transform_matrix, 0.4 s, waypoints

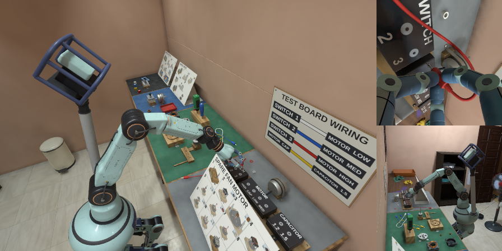R 642 -75 119, 59 -40 -70, 58 -39 71, 7, tips 0 -9 142, 12 5 144, -11 3 143. Base. Camera 251 -664 899, 18 78 -59, 95 -29 -9
matrix: 0.562 0.579 0.591 0.642 0.827 -0.392 -0.402 -0.075 -0.002 0.715 -0.699 0.119; gripper: 0.007; thumb: 0.000 -0.009 0.142; index: 0.012 0.005 0.144; middle: -0.011 0.003 0.143
base: 0.000 0.000 0.000

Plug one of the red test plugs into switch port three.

matrix: 0.561 0.580 0.591 0.639 0.828 -0.391 -0.402 -0.073 -0.002 0.715 -0.699 0.107; gripper: 0.000; index: -0.004 0.002 0.136; middle: 0.004 0.003 0.136
